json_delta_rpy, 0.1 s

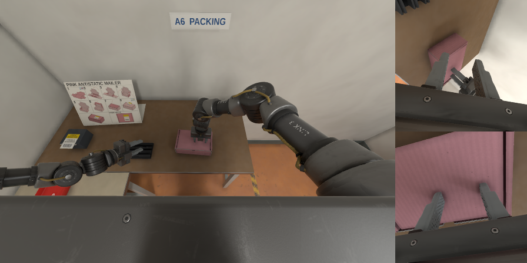R 515 -15 883, 1 3 -100, -8 -100 -3, 56. L 431 301 982, 66 -50 -56, 59 -13 80, 38. Base. Head 0 58. Camera 119 0 1618, 53 0 -85, 0 -100 0

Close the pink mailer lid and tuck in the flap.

{"left": {"position": {"x": -0.8, "y": 27.1, "z": 4.2}, "rotation": {"roll": 0.4, "pitch": -0.4, "yaw": 1.5}}}
